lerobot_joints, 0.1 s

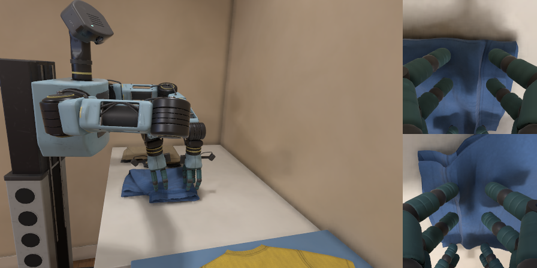R joints 96 22 -113 128 71 -70 14, 322 -21 49, 17 5 -98, -11 99 4, 26, tips 19 -19 131, 19 23 131, -19 21 131, -19 -21 131. L joints 95 9 -111 87 -84 72 -8, 444 -11 46, 0 3 -100, 11 -99 -3, 37, tips 19 26 131, 19 -27 131, -19 -27 131, -19 27 131. Torso joints 648. Base. Camera 304 -890 492, 18 95 -26, 98 -17 7
{"right_j1.pos": 96.0, "right_j2.pos": 22.1, "right_j3.pos": -112.8, "right_j4.pos": 127.8, "right_j5.pos": 70.6, "right_j6.pos": -70.5, "right_j7.pos": 13.7, "right_grip.pos": 23, "right_thumb_x.pos": 18.8, "right_thumb_y.pos": -18.9, "right_thumb_z.pos": 130.7, "right_index_x.pos": 18.6, "right_index_y.pos": 23.2, "right_index_z.pos": 131.3, "right_middle_x.pos": -18.6, "right_middle_y.pos": 21.0, "right_middle_z.pos": 130.5, "right_ring_x.pos": -18.6, "right_ring_y.pos": -20.8, "right_ring_z.pos": 130.8, "left_j1.pos": 94.8, "left_j2.pos": 9.0, "left_j3.pos": -111.3, "left_j4.pos": 86.9, "left_j5.pos": -84.3, "left_j6.pos": 71.7, "left_j7.pos": -7.6, "left_grip.pos": 33, "left_thumb_x.pos": 18.6, "left_thumb_y.pos": 26.2, "left_thumb_z.pos": 130.7, "left_index_x.pos": 18.6, "left_index_y.pos": -27.2, "left_index_z.pos": 131.0, "left_middle_x.pos": -18.6, "left_middle_y.pos": -27.1, "left_middle_z.pos": 131.1, "left_ring_x.pos": -18.6, "left_ring_y.pos": 26.9, "left_ring_z.pos": 130.9, "t1.pos": 647.9, "forward.pos": 0.0, "left.pos": 0.0, "turn_left.pos": 0.0}

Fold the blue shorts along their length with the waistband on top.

{"right_j1.pos": 96.5, "right_j2.pos": 22.4, "right_j3.pos": -112.3, "right_j4.pos": 128.2, "right_j5.pos": 71.4, "right_j6.pos": -70.8, "right_j7.pos": 13.4, "right_grip.pos": 16, "right_thumb_x.pos": 18.8, "right_thumb_y.pos": -15.0, "right_thumb_z.pos": 131.3, "right_index_x.pos": 18.6, "right_index_y.pos": 17.7, "right_index_z.pos": 131.3, "right_middle_x.pos": -18.6, "right_middle_y.pos": 17.1, "right_middle_z.pos": 131.5, "right_ring_x.pos": -18.6, "right_ring_y.pos": -16.3, "right_ring_z.pos": 131.3, "left_j1.pos": 95.2, "left_j2.pos": 9.0, "left_j3.pos": -110.9, "left_j4.pos": 87.0, "left_j5.pos": -83.9, "left_j6.pos": 72.2, "left_j7.pos": -7.6, "left_grip.pos": 26, "left_thumb_x.pos": 18.6, "left_thumb_y.pos": 22.2, "left_thumb_z.pos": 130.6, "left_index_x.pos": 18.6, "left_index_y.pos": -22.3, "left_index_z.pos": 131.0, "left_middle_x.pos": -18.6, "left_middle_y.pos": -22.2, "left_middle_z.pos": 131.1, "left_ring_x.pos": -18.6, "left_ring_y.pos": 22.0, "left_ring_z.pos": 130.9, "t1.pos": 647.9, "forward.pos": -0.2, "left.pos": 0.0, "turn_left.pos": 0.0}
